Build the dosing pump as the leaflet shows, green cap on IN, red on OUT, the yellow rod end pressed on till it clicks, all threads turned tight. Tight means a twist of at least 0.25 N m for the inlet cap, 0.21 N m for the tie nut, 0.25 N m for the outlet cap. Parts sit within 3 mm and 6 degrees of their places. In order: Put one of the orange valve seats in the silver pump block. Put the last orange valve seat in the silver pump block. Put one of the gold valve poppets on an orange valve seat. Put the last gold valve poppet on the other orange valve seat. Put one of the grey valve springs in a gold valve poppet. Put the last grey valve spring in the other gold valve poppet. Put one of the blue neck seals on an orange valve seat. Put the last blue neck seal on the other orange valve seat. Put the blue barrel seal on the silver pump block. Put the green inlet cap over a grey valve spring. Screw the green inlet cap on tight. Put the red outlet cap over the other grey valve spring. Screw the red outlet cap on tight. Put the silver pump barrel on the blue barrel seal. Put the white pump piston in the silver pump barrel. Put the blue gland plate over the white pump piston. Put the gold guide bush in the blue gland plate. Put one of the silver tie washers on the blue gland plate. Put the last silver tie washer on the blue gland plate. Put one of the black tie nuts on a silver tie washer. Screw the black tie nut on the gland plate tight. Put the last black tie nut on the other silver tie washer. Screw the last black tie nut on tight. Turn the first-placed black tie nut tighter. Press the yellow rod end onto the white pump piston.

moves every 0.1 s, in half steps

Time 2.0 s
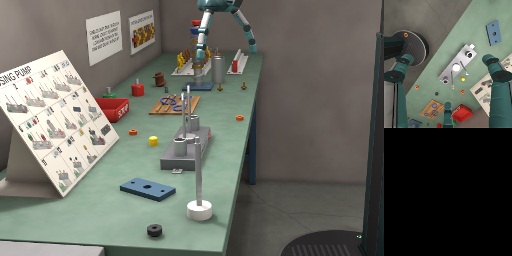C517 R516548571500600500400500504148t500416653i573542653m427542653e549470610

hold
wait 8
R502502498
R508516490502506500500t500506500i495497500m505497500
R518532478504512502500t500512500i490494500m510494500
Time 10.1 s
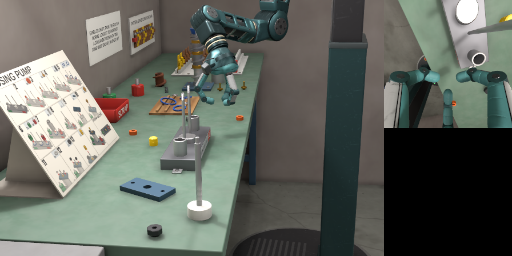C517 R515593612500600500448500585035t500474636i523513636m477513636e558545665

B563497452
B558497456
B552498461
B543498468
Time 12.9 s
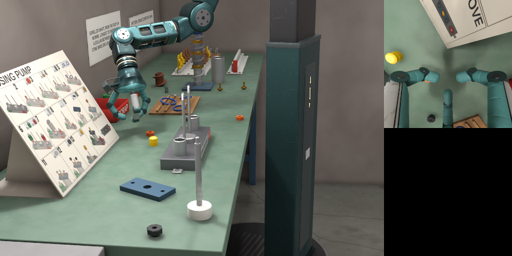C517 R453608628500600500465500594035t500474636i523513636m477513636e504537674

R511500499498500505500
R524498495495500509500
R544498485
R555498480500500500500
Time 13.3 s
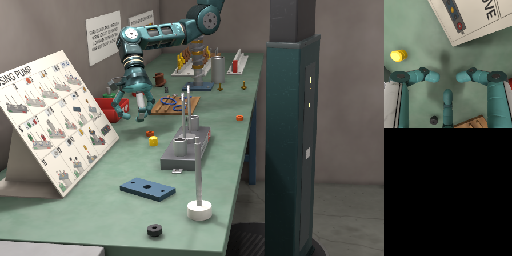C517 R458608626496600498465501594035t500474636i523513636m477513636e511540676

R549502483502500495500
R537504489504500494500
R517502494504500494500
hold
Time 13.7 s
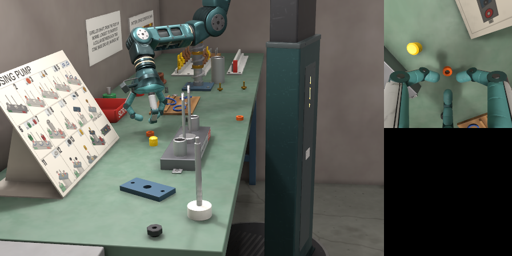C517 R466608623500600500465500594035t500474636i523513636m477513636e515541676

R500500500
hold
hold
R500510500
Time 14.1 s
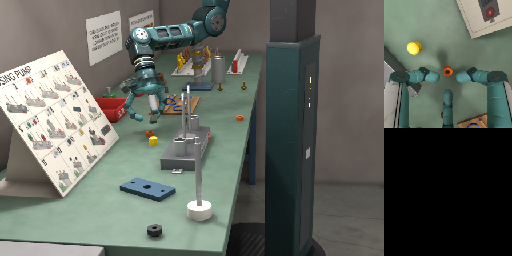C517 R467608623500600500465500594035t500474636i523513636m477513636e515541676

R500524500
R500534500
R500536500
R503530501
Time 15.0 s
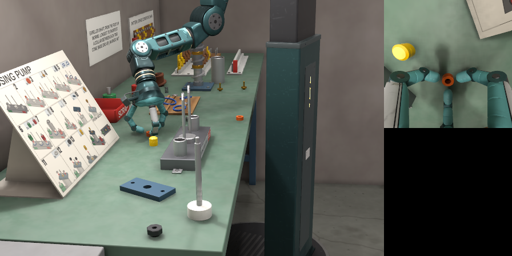C517 R467617623500600500465500594035t500474636i523513636m477513636e513541675

Rt500504500i496498500m504498500
Rt500504500
Rt500504500i496498500m504498500
Rt500503500i496498500m504498500
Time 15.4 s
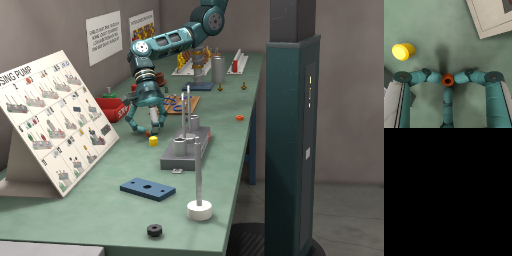C517 R467617623500600500465500594027t500478636i519511636m481511636e513541675

Rt500503500i496498500m504498500
Rt500503500i496498500m504498500
Rt500504500i496498500m504498500
Rt500504500i496498500m504498500
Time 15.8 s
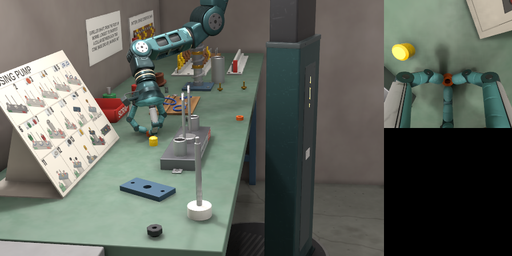C517 R467617623500600500465500594018t500482637i515509637m485509637e513541675

Rt500500499i499500500m501500500
Rt500501498i497498497m503498497
Rt500503497i494497495m506497495
R500498500t500505497i493496495m507496495
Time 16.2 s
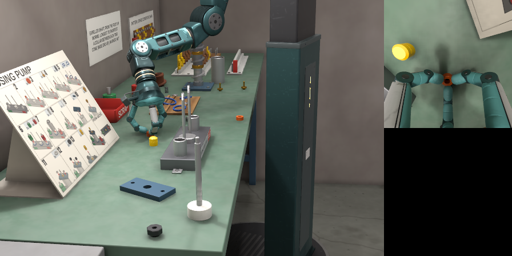C517 R467617623500600500465500594017t500482636i514508636m486508636e513541675

R500484500
R503466501
R512446501
R525432501501500497500
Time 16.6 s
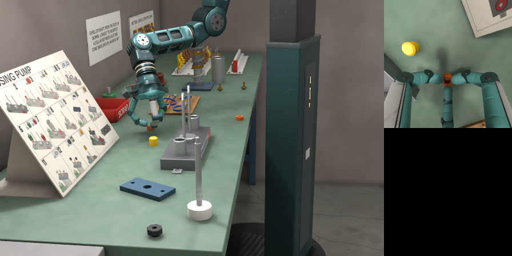C517 R468611623500600500465500594017t500482636i514508636m486508636e515542676

R549430501500500496500
R571440499499500494500
R587458496499500494500
R594472488497500495500
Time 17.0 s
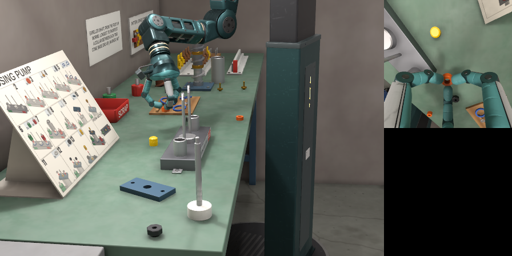C517 R482598623504600500466501594017t500482636i514508636m486508636e525544681

R587484473
R572492460501500502500
R550496451502500504500
R530500452503500505500
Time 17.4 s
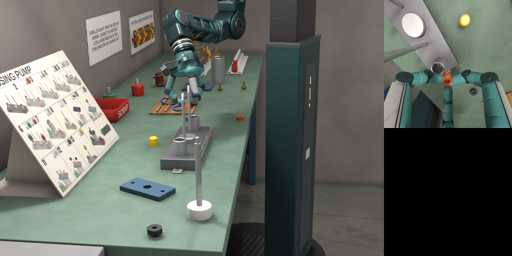C517 R497595615503600500465501594017t500482636i514508636m486508636e531545683

R514508469
R505518488501500502500
R499514498
hold
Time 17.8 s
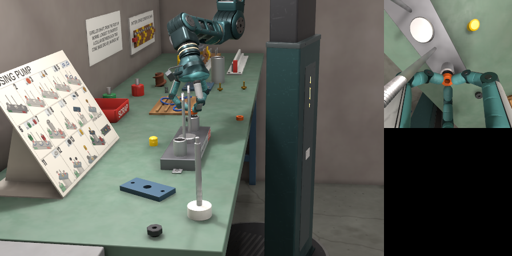C517 R499598611501600501465499594017t500482636i514508636m486508636e530545681

hold
hold
R502502499497500499500
R502504499496500500500
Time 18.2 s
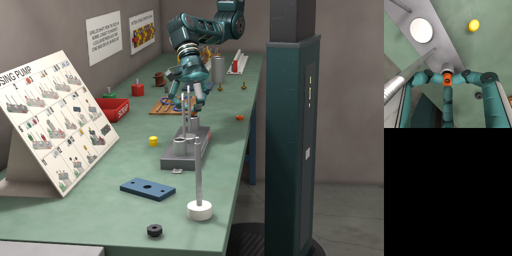C517 R499598611501600500465500594017t500482636i514508636m486508636e531545681

R500508500
R500514500
R500518500
R500516500
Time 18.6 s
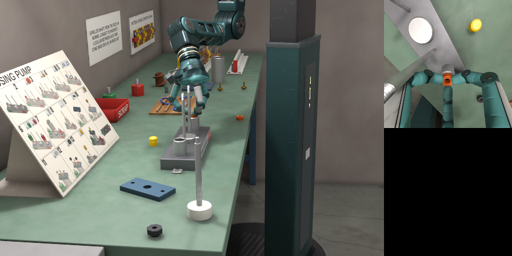C517 R499601611501600499465501594017t500482636i514508636m486508636e531545682

R500508500
hold
hold
Rt500504498i495497497m505496496
Rt500501499i498499499m502499499
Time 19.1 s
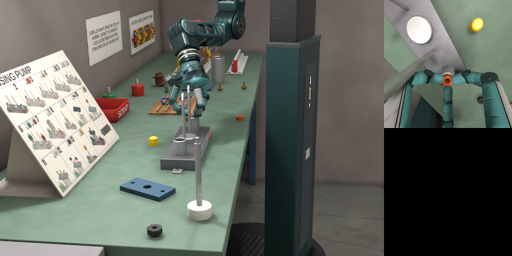C517 R499602611501600499465501594017t500482637i514508636m486508636e531545682

Rt500499500i501500500m499500500
Rt500498500i501501500m499501500
Rt500497500i502501500m498501500
Rt500497500i504503500m496502500
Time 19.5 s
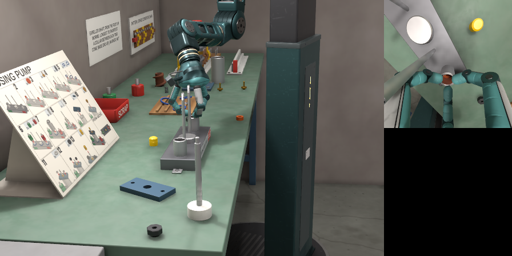C517 R499602611501600499465501594021t500479636i515509636m484509636e531545682

hold
hold
hold
hold
R501484502500496500500t500498500i502501500m498501500
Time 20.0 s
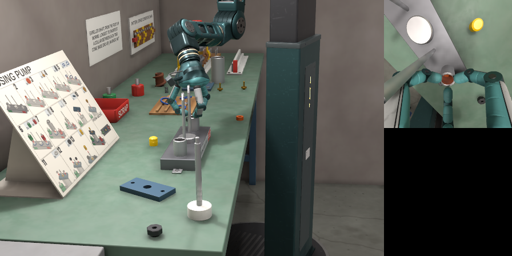C517 R499602611501600499465501594026t500478636i519511636m482511636e531545682

R504464503500490500500t500496500i504502500m496503500
R512448512500480500500
R524444526502470499500
R539454543502466499500
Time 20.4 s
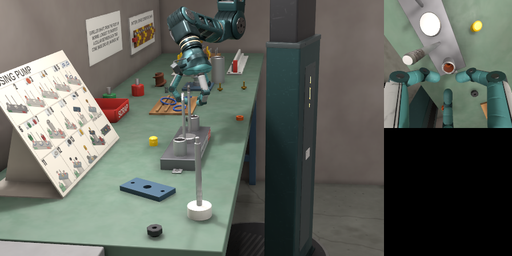C517 R502592614501600499452501588034t500474636i522513636m478513637e531545683

R550470558503464501500
R555488567503462501500
R554504569502462499500
R551520569500464500500
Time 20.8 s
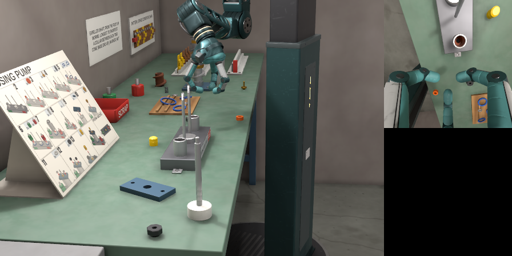C517 R513589628500600500430500571035t500474636i522513636m477513637e538546692

R549530568500464500500
R548536566502462499500
R547538564502462499500
R549542563500464500500
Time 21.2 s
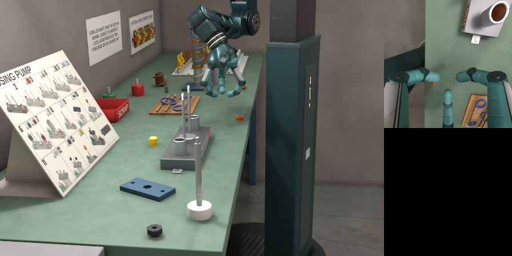C517 R524596642500600500413500549035t500474636i522513636m477513637e547545704

R548542561500464500500
R546542558500464500500
R541540553502466499500
R534532541502474499500
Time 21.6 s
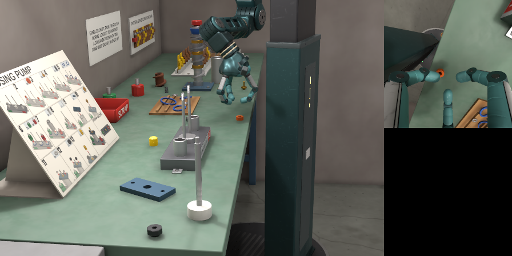C517 R534605654499600500403499524035t500474636i522513636m477513637e552542714

R522522527502484499500
R511510513501492497500
R504502503
R500500500500500500500
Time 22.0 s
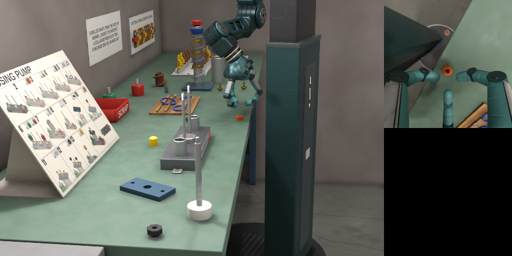C517 R537608658500600500401500517035t500474636i522513636m477513637e553541717

hold
R500502500
R502512499
R502524499
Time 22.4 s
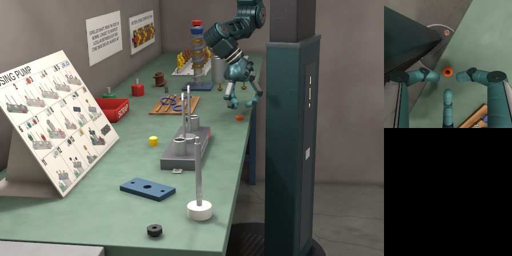C517 R537610658500600500401500517035t500474636i522513636m477513637e553541717

R500534500
R500538500
R500532500
R500522500
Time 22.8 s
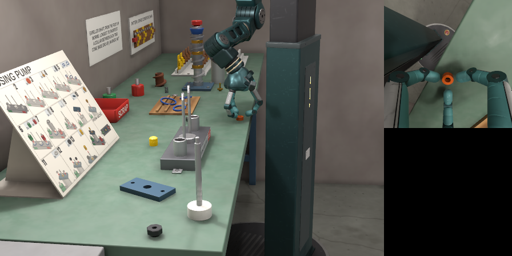C517 R537617658500600501401500517035t500474636i522513636m477513637e552542716

R500510500
hold
hold
Rt500504500i498499500m503499500
Rt500506500i496498500m504497500
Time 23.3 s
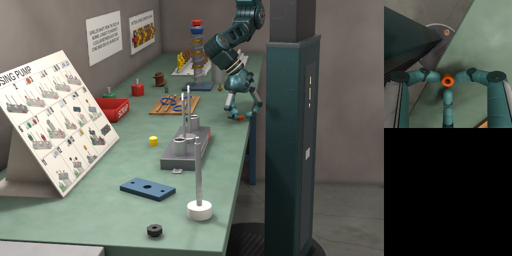C517 R537618658500600500401500517032t500476636i522512636m478512637e552542715

hold
Rt500504500i496498500m504497500
Rt500503500i496498500m504497500
Rt500503500i496498500m504497500
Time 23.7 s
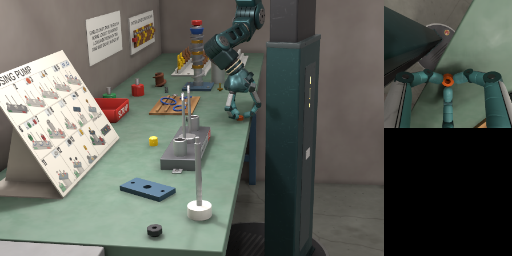C517 R537618658500600500401500517021t500481636i517510636m484509637e552542715

Rt500503500i496498500m505497500
Rt500504500i496498500m505497500
Rt500499500i499500500m501500500
Rt500501498i497498497m503498497
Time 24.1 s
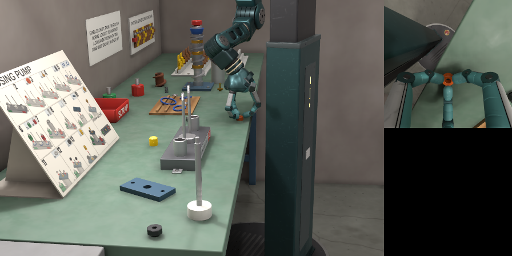C517 R537617658500600500401500517018t500482637i515509637m486508637e552542715

R500500500t500502497i495497496m505497496
R500482500500502500500t500503498
R498462496500504500500
R494444478502512499500
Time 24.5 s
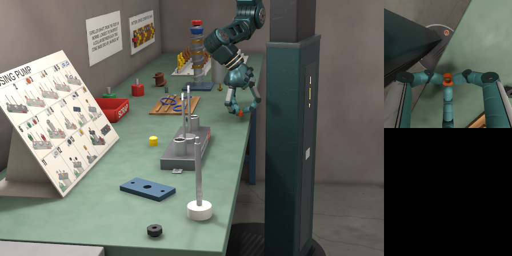C517 R537612657500600501402500519018t500482636i515509637m486508637e552541716

R487434455503520496500
R477436431503526496500
R471446414502528499500
R469452404501530502500
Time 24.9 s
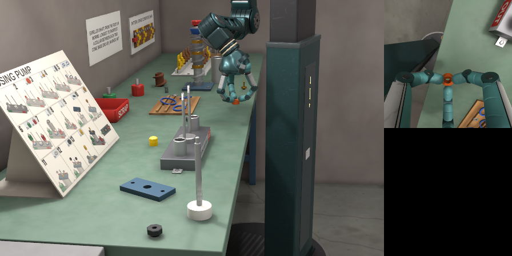C517 R532599642501600502407501538018t500482636i515509637m486508637e546544708

R468456402501530502500
R470460401499530503500
R472462400499530503500
R475464403498526501500
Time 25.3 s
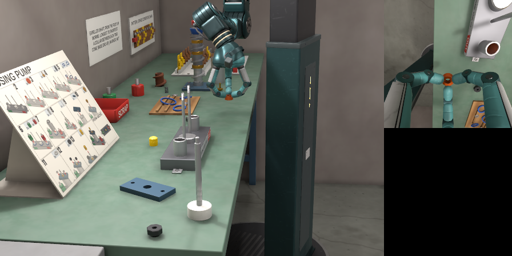C517 R525590620500600502418499557018t500482636i515509637m486508637e537546691

R478466409497522499500
R483474428
R488482452498504501500
R495490476
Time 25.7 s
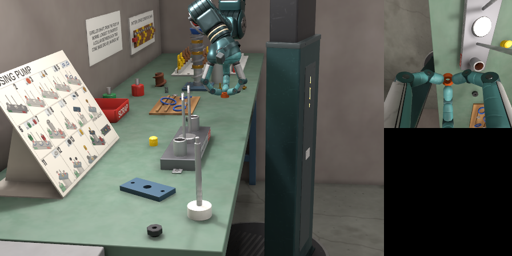C517 R522585606500600501423500564018t500482636i515509637m486508637e532545677

hold
hold
hold
R498502501
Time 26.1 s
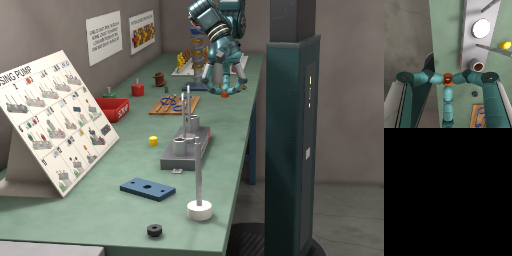C517 R522585606500600501423500564018t500482636i515509637m486508637e532544676

R498510501e501510502
R500526500e500526500
R500542500e501540502
R500550500i495496496e501544502
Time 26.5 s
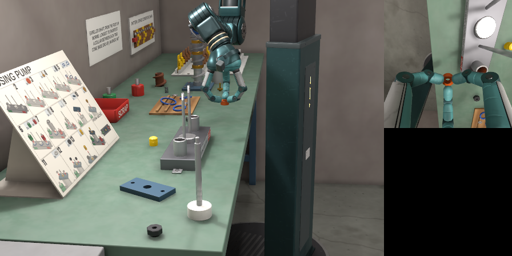C517 R522592606500600501423500564018t500482636i515509637m486508637e532549676

R500550500i495496496e501544502
R500544500i496496496e501542502
R500534500i496496496e500540500
R500518500i496496496e499532498
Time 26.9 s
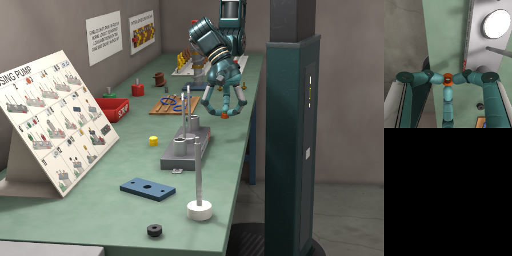C517 R522601606500600501423500564018t500482636i515509636m486508637e532558676

Ri496496497
Ri496496497
Ri496496497
Ri496496497
Ri496496497
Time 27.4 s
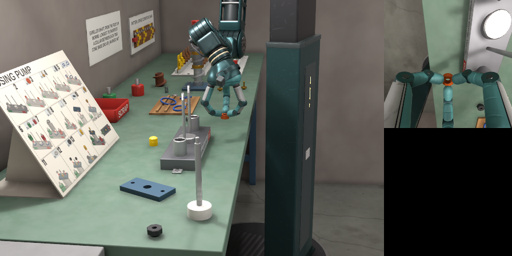C517 R522601606500600501423500564018t500482636i515509636m486508637e532560676

R500486500502504499500i496496497m504497496
R499466498504508500500i496496497m504497496
R496440487504514500500i496496497m504497496
R491418473507522501500i496496497m504497497
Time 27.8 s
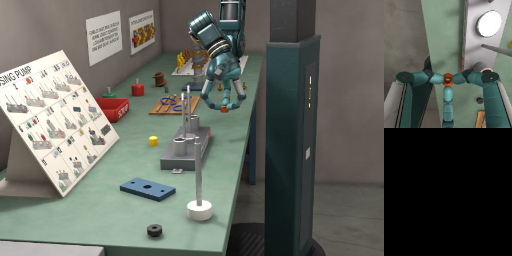C517 R521594605501600503427499568018t500482636i515509636m486508636e531560673

R483416452509526500500i496496497m504497497
R477428431507526501500i496496497m504497497
R472448416505526502500i496496497
R469462404501526502500i496496497m504497498
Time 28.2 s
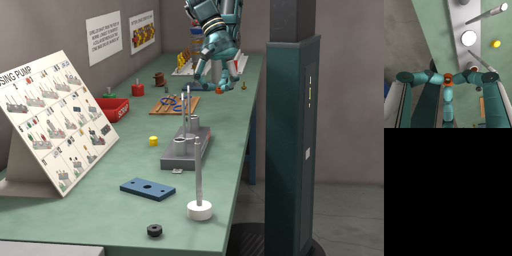C517 R517578591501600508442494581018t500482636i515509636m486508636e525553655

R465476406499524503500i496495497m504497498
R460486417497524504500t500504498i495495497m505496497
R444500427496524502500t500504497i495495496m505496496
R427512433495524503500t500505497i495494496m506495496
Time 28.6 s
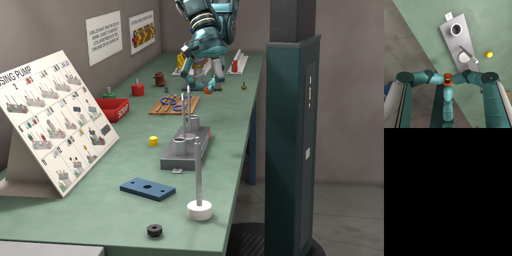C517 R508575573501600508458494590017t500482636i515509636m486508636e520543641

R422532440495518503500i495494496m506495496
R427552446492508502500i495494496m506495496
R445572460492502502500i495494496m506495496
R464586475492500502500i495494496m506495496
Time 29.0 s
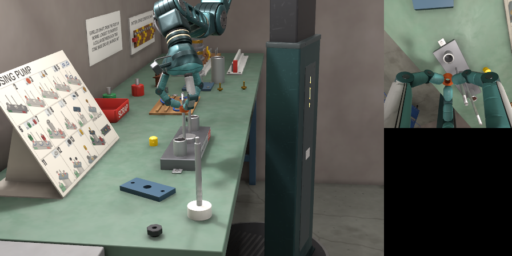C517 R493585561501600504466496594017t500482636i515509636m486508636e513535635

R481580489i495494496m506495496
R492562497494498501500i495494496m506495496
R498538501i495494496m506495496
R499516503498500501500t500504498i496495497m504496497
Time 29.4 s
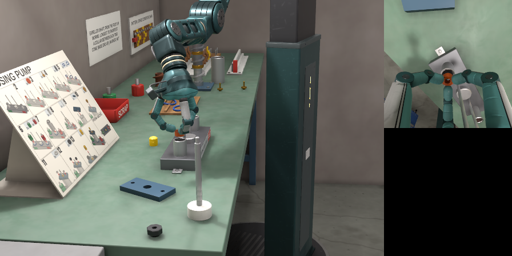C517 R491598559501600501465499594017t500482636i515509636m486508637e512535635

Ri497496497m503497497
Ri497496497m503497497
Ri497496497m503497497
R501502502497500499500i497496497m503497497
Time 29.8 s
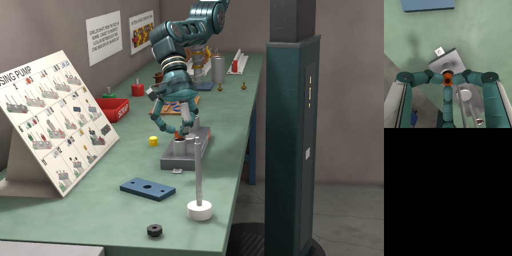C517 R490598559501600501465499594017t500482637i515509636m486508636e512535635

R503504501494500496500i497496497m503497497
R503508501496500495500t500504497i497496497m503497497
R500512500i497496497m503497497
R498514501i497496498m503497498
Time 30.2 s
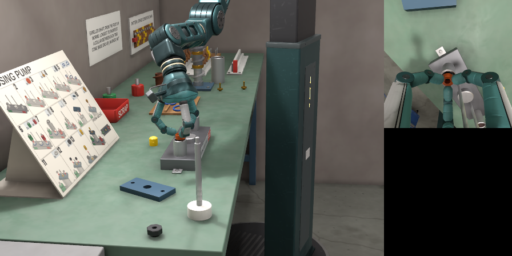C517 R491600559503600498465503594018t500482636i515509636m486508636e511536636

R500514500i497495497m503497498
R501512502i497495497m503497498
Ri497495498m503497498
Ri497495498m503497498
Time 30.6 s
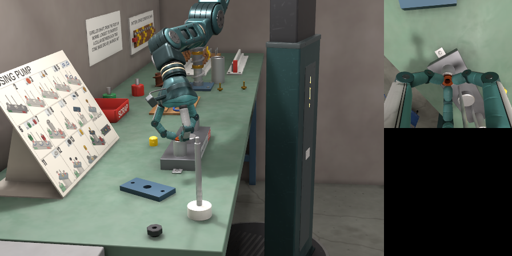C517 R491602559503600498465503594018t500482636i515509636m486508636e511536636

Ri497495497m503497498
Ri497496497m503497498
Rt500502499i499498499m501499499
Rt500499500i501500500m499500500
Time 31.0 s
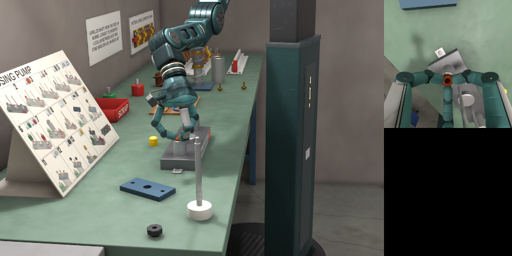C517 R491602559503600498465503594018t500482636i515509636m486508636e511536636

hold
Rt500498500i502501500m498501500
Rt500496500i503502500m496502500
Rt500497500i503502500m496502500
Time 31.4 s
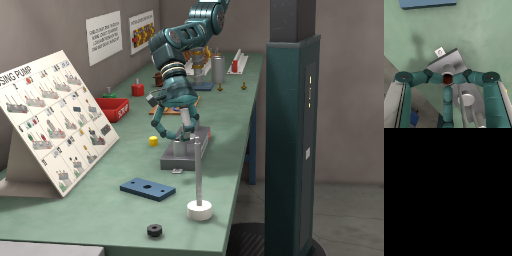C517 R491602560503600498465503594022t500480636i517510636m484509636e511536636

hold
hold
R500496500
R500492500
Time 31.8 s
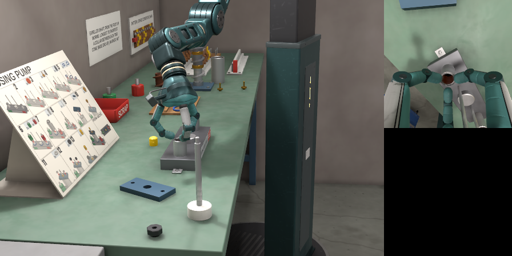C517 R491602559503600498465503594026t500478636i519511636m481511636e511536636

hold
R500498500
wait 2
R505484497501500502500t500504500i497498500m503498500
R513466496504498505500t500503499i498499499m502499499
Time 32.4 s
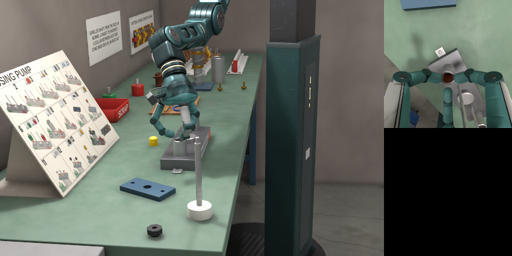C517 R491600559502600499465502594025t500479636i518511636m482511636e512536636

R526446494510498511500t500502500i499499500m501499500
R534428492516502514500i499499500m501499500
R528418502518510518500t500502499i496498498m504498498
R515418517518518518500t500500499i499500500m501500500
